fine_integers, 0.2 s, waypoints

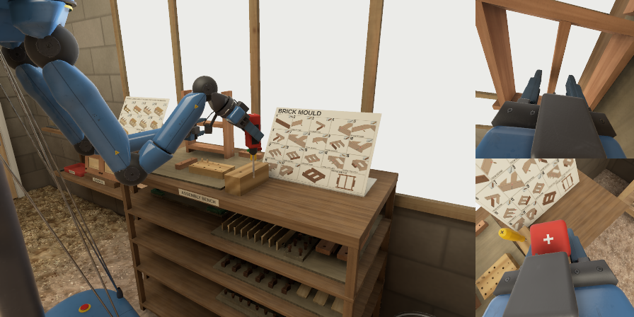R 578 -412 227, 66 -27 -70, -37 -93 0, 46. L 728 87 170, 97 25 -1, -1 0 -100, 50. Base. Camera -122 -1107 455, 63 71 -30, 74 -67 -3
57821,-41241,22737,27160,-5206,11413,4613,72835,8730,17008,-13194,10311,-10191,5001,0,0,0

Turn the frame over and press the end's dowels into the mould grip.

57789,-41208,22834,27144,-5217,11408,3651,73835,9184,16969,-13229,10248,-10124,5001,17,4,2
